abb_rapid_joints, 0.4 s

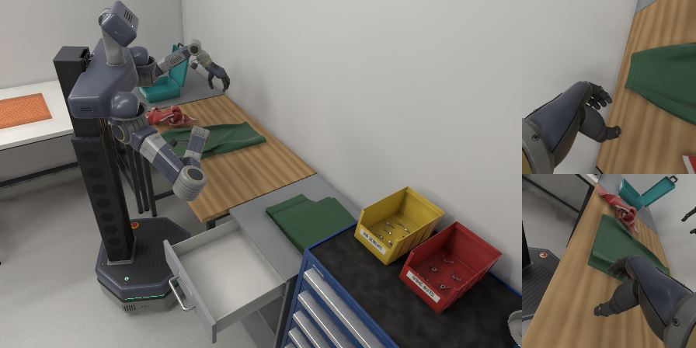R joints 42 69 -106 117 80 -52 -27, 284 -5 858, 0 0 -100, -17 99 0, 79, tips 15 2 126, 21 96 126, 4 97 125, -13 96 122, -28 97 106. L joints 89 67 -61 104 74 -84 -20, 431 429 1005, 6 16 -99, -93 36 0, 51, tips 15 -14 125, 21 -80 125, 4 -80 126, -13 -80 121, -28 -82 110. Torso joints 555. Base. Camera 309 -1314 1857, 17 75 -63, 98 -16 8
T_ROB_R: MoveAbsJ [41.9,69.3,-105.5,117.4,80.1,-52.4,-26.6], vmax, fine, tool0;
T_ROB_R: g_MoveTo 79.0;
T_ROB_R: Set_thumb [14.9,2.2,126.1];
T_ROB_R: Set_index [21.1,95.5,126.3];
T_ROB_R: Set_middle [3.9,96.9,125.2];
T_ROB_R: Set_ring [-12.8,96.3,121.6];
T_ROB_R: Set_little [-28.1,96.5,106.0];
T_ROB_L: MoveAbsJ [89.4,66.6,-60.8,104.1,74.1,-84.0,-20.4], vmax, fine, tool0;
T_ROB_L: g_MoveTo 51.0;
T_ROB_L: Set_thumb [14.5,-14.0,124.6];
T_ROB_L: Set_index [21.1,-79.7,125.4];
T_ROB_L: Set_middle [3.8,-80.2,125.6];
T_ROB_L: Set_ring [-12.9,-80.4,121.5];
T_ROB_L: Set_little [-28.0,-82.4,109.6];
Set_torso [555.2];
Set_base [0.0,0.0,0.0];

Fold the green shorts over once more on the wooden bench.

T_ROB_R: MoveAbsJ [39.7,72.9,-98.6,117.6,80.9,-54.8,-23.1], vmax, fine, tool0;
T_ROB_R: g_MoveTo 77.5;
T_ROB_R: Set_thumb [14.9,0.2,124.2];
T_ROB_R: Set_index [21.0,92.2,125.6];
T_ROB_R: Set_middle [3.9,91.6,125.2];
T_ROB_R: Set_ring [-12.8,91.0,121.6];
T_ROB_R: Set_little [-27.9,93.5,107.8];
T_ROB_L: g_MoveTo 51.2;
T_ROB_L: Set_thumb [14.6,-14.4,124.6];
T_ROB_L: Set_index [21.0,-79.1,125.4];
T_ROB_L: Set_middle [3.9,-79.5,125.6];
T_ROB_L: Set_ring [-12.9,-80.6,121.5];
T_ROB_L: Set_little [-27.9,-82.5,109.6];
Set_base [0.0,-0.1,0.0];
